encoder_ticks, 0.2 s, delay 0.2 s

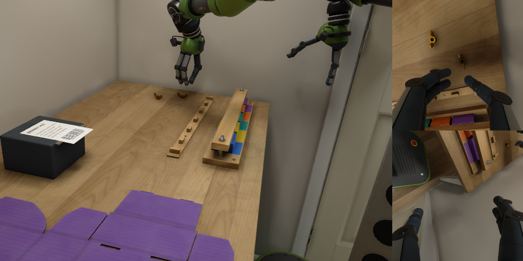R joints 2 -42 136 -1 -110 -2, 231 -226 161, 41 0 -91, 91 0 41, 126, tips 0 -75 146, 12 74 147, -12 74 147. L joints -24 28 52 34 -69 104, 572 -45 71, -1 10 -100, -1 -100 -10, 24, tips 0 21 145, 12 -20 147, -12 -20 146. Torso joints 770. Base. Camera -105 880 373, 52 -76 -39, -80 -59 9
2073,1573,3594,2040,798,2021,126,0,-75,146,12,74,147,-12,74,147,1779,2366,2636,2435,1263,3233,24,0,21,145,12,-20,147,-12,-20,146,770,0,0,2048

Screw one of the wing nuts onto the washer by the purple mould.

2073,1573,3594,2040,798,2020,126,0,-75,146,12,74,147,-12,74,147,1774,2361,2593,2394,1494,3491,24,0,21,145,12,-20,147,-12,-20,146,770,0,0,2048
